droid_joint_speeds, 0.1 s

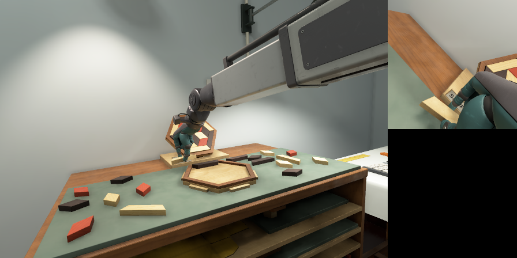R joints 4 80 181 3 -40 -6, 820 -29 892, 5 0 -100, 100 0 5, 1, tips 15 32 122, 16 64 122, 6 33 80, -8 30 72, -17 31 63. Torso joints 700. Base. Camera 223 323 1077, 82 -56 -13, -57 -82 -6

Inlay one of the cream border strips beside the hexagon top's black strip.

[0.36, 0.02, 0.008, 1.32, -0.59, -2.23, 1.00, 0.000, 0.000, 0.000, 0.000, 0.000, 0.000, -0.004, -0.005, -0.012, 0.001, -0.003, -0.011, 0.000, 0.001, -0.010, 0.001, 0.000, 0.000, 0.00]
